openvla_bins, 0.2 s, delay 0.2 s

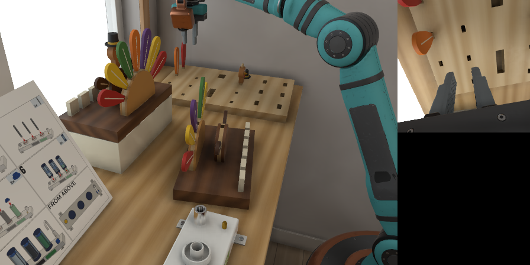R -31 -319 1259, 0 88 48, 96 13 -23, 24. Base. Camera 554, 3 -86 -51

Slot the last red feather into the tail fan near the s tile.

122 115 158 141 131 127 56 128 128 128
